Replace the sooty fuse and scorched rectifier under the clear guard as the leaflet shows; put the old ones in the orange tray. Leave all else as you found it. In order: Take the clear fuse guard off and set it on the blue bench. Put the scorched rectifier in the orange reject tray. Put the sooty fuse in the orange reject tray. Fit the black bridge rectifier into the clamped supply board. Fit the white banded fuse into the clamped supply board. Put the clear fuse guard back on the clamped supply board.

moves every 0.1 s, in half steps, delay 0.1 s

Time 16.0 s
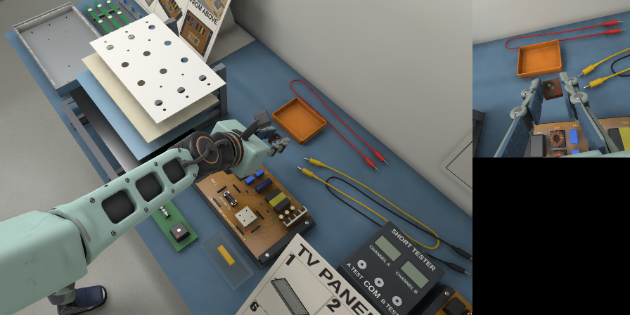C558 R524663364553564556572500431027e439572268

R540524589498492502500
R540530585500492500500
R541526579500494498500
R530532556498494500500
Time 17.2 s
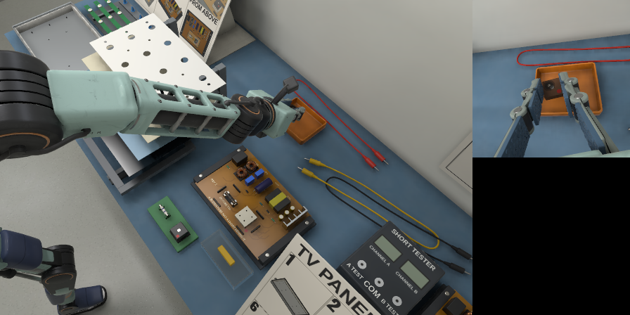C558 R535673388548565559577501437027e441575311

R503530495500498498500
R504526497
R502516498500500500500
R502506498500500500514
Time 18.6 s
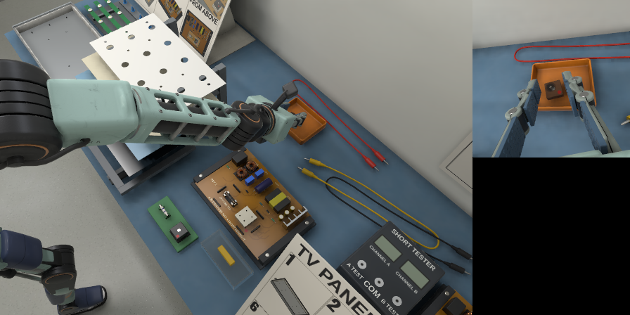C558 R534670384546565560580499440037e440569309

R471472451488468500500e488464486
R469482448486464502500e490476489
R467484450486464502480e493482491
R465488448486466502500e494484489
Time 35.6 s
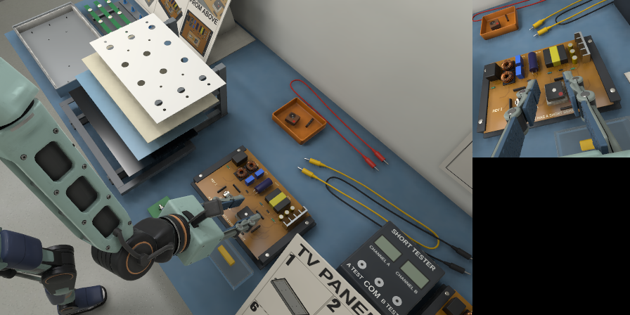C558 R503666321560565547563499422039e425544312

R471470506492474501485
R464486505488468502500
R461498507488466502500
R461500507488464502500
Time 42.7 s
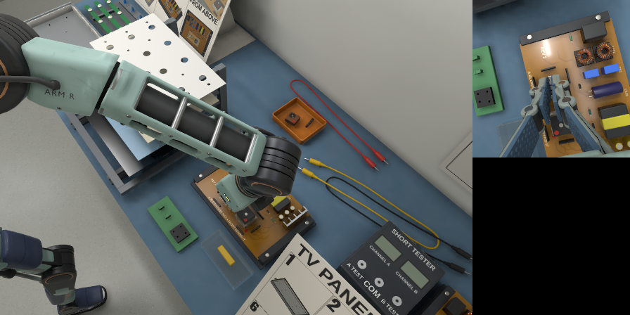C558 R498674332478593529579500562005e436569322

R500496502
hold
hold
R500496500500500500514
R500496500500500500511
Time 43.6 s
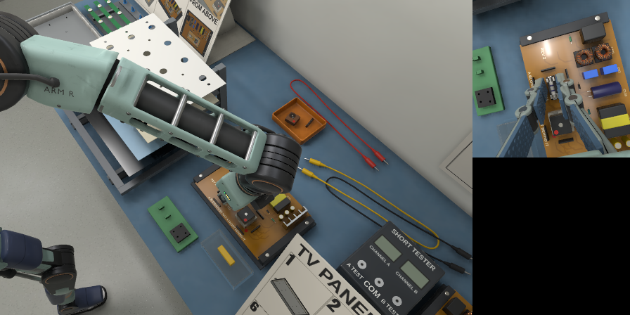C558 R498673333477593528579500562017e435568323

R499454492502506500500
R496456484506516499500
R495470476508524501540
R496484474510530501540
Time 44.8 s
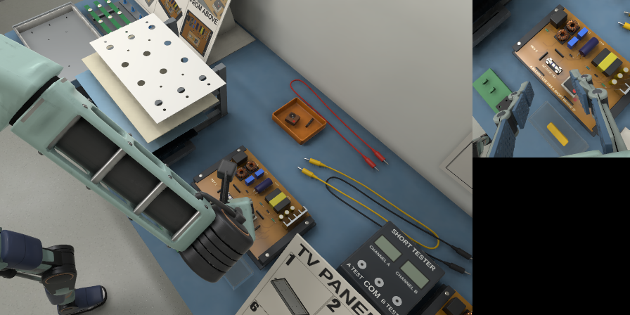C558 R496662317506585553599490505060e429548310

R496496468512534498500
R496496470512534498500
R496498468512534500500
R496500468512534500500
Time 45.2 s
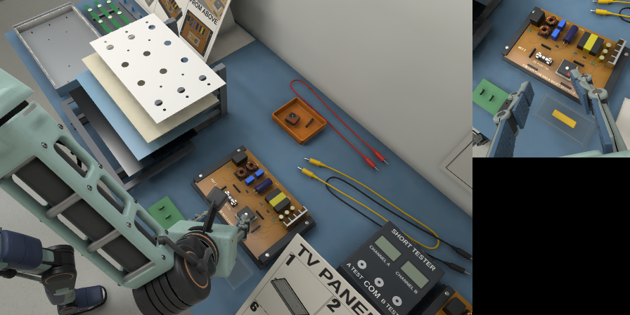C558 R495661311522579557597489478060e427544304

R496502468512534498500
R496504470512534498500
R498506472512534498500
R497508478512534498500
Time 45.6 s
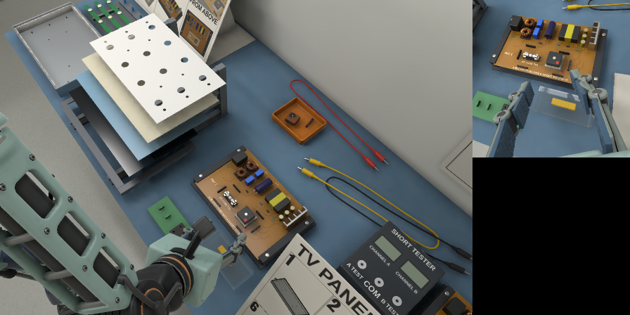C558 R494662304538573557588492452060e426542299

R498512482512534498500
R498516486512536498500e504504499
R501518492512534498500
R501520496512532498500
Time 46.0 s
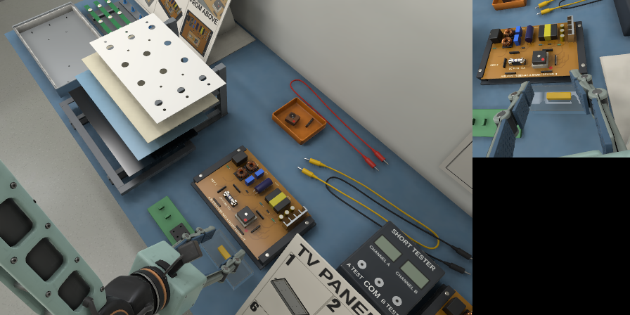C558 R493665300553568551572496431060e426542298

R499516496508524499500
R500508498
R500502500500502500500
hold
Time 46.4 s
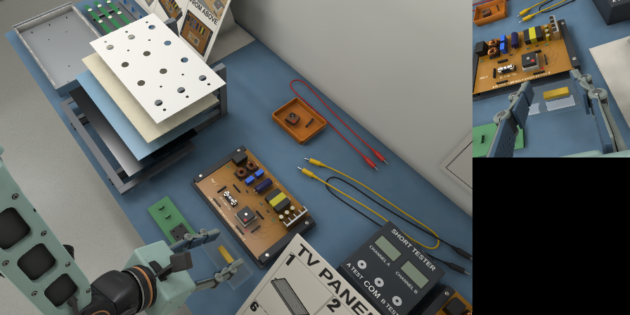C558 R493667300560565547562499421060e427544299

hold
R502512498
R502524498
R502526500502502500500
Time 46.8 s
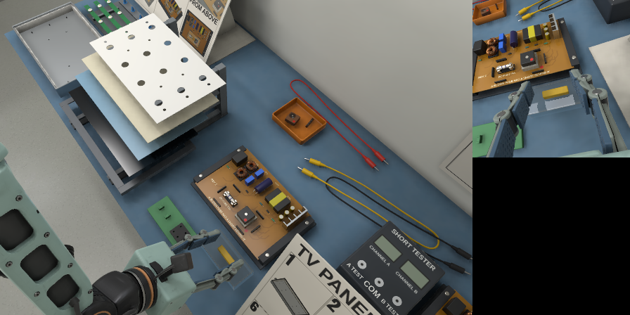C558 R494670299560565547562499421060e429546299

R502522500
R500514500500500500500
R500506500
hold
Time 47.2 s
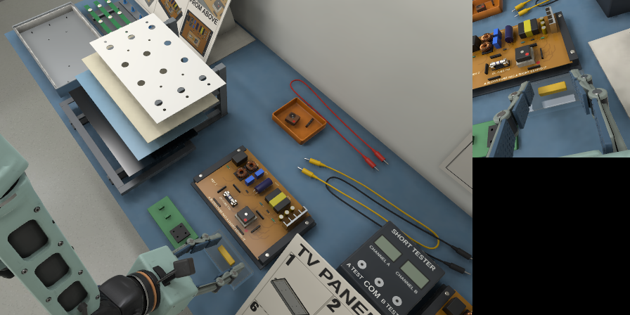C558 R494673299561564547561499421060e431549298

hold
R500500500500500500471
hold
hold
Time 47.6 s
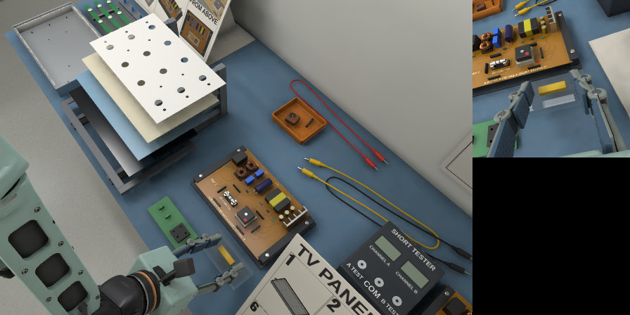C558 R494673299561564547561499421050e431549298

hold
hold
hold
hold
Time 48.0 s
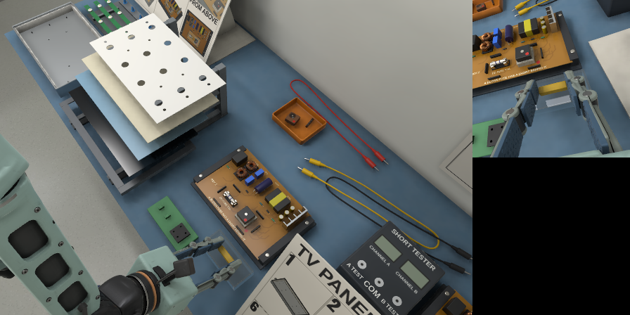C558 R494673299561564547561499421043e431549298

hold
R500480500
R500458502
R501436510
R505428524
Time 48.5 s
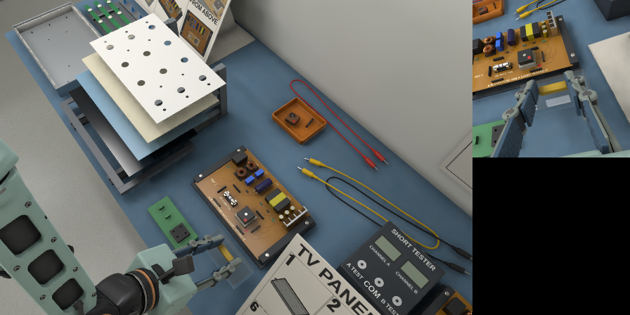C558 R494667300561564547561499421042e426542299

R513450553
R519480580
R523498592
R520500588
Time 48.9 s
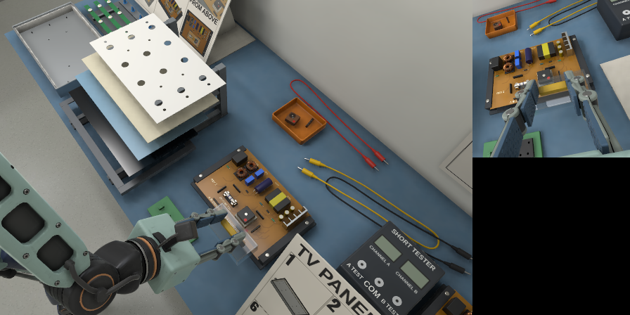C558 R497659313561565547561499421043e420536306

R515508565
R510518541
R504526518
R501528504
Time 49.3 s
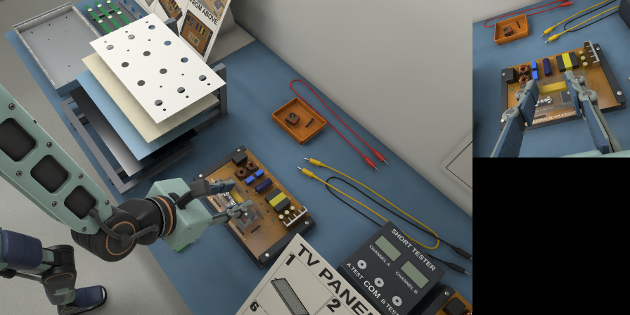C558 R500661325561564546561499421042e420538311

R500518500
hold
hold
hold
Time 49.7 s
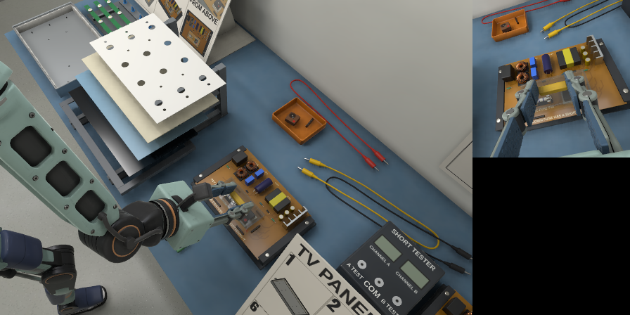C558 R500665325561564547561499421042e423541312

hold
R500500500500498500500
R500502500
R500506500
R500510500
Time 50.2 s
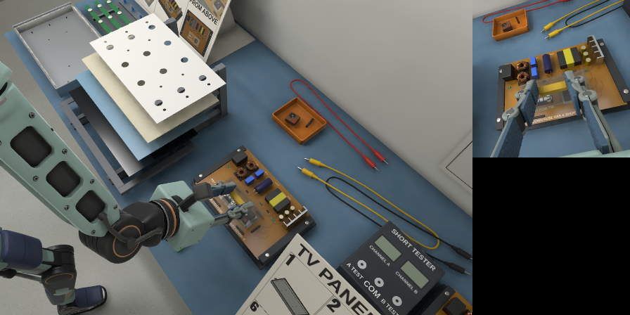C558 R500665325560564547562499422042e423542312

R500512500
R500512500
R500508500
R500508500500500502500
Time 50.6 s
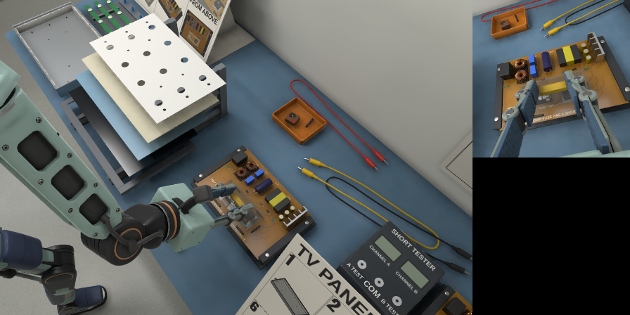C558 R500667325560564547562499422043e424543312

hold
hold
R500504500
R500498500
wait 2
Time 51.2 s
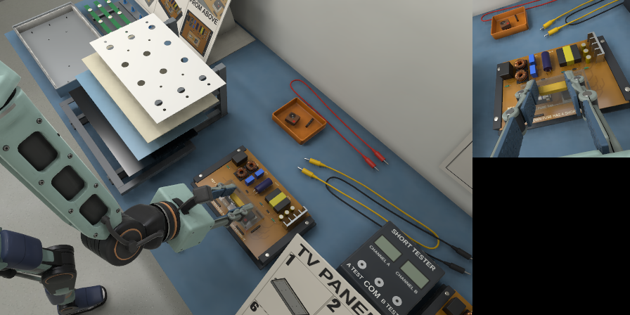C558 R500667325560564547562499422043e424543312

hold
hold
R500498500500500500527
hold
hold
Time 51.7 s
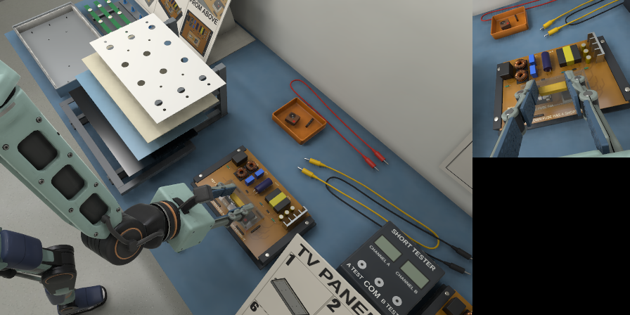C558 R500666325560564547562499422053e424543312

hold
hold
hold
R500488500
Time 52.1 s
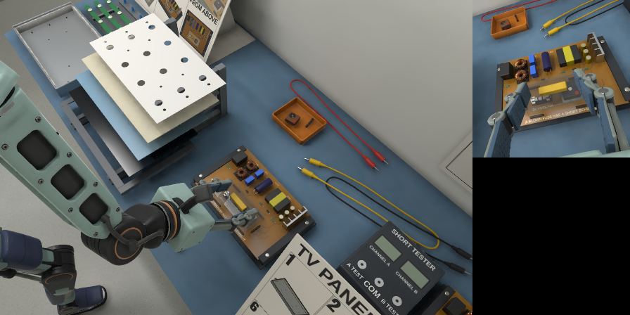C558 R500666325560564547562499422070e424543312

R498468498
R491442493500500500540
R480418485500500500540
R468410476500500500540
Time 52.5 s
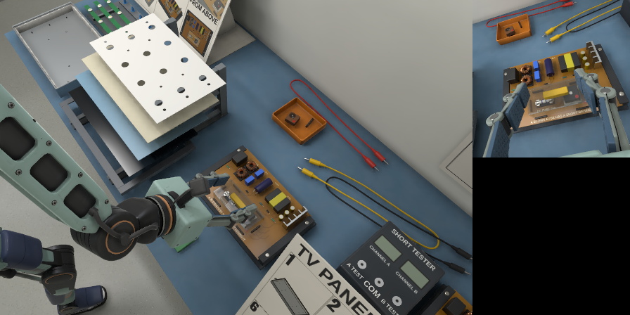C558 R498655324560564547562499421083e416533309

R464410471500500500540
R468424474500498502540
R477442479500498502528
R486466488
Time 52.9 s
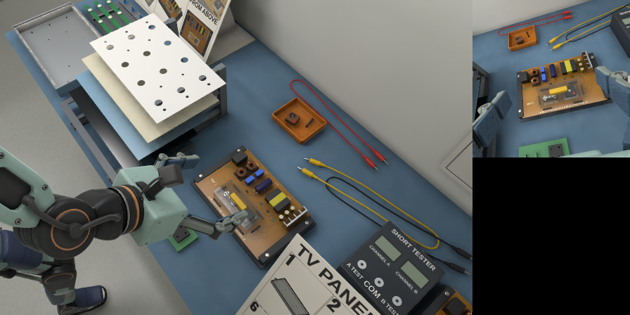C558 R491638318560565547562499422137e401521303

hold
hold
R502502500
hold
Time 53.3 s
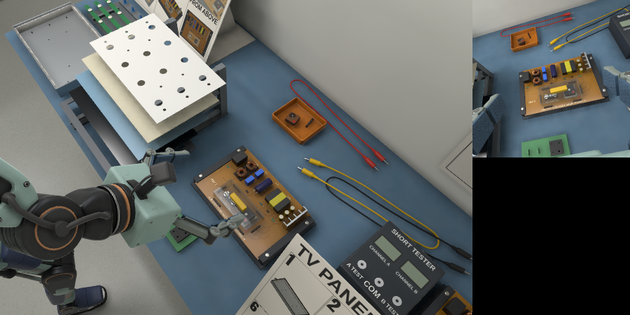C558 R491636318560565547562500422138e400520302

hold
hold
hold
hold
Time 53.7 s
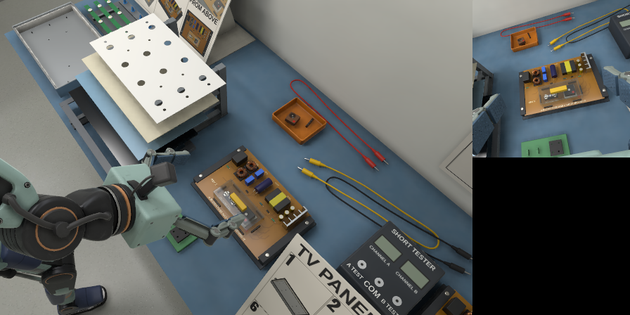C558 R491636318560565547562500422138e400520302

hold
hold
hold
hold
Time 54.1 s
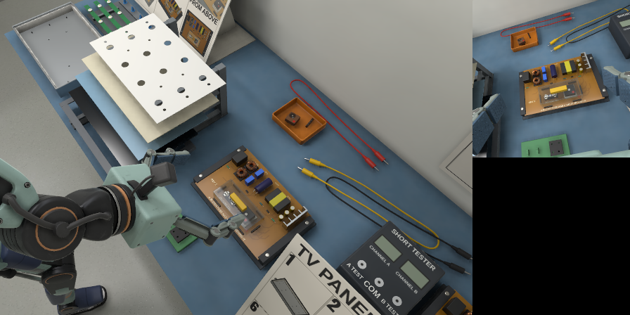C558 R491636318560565547562500422138e400520302

done
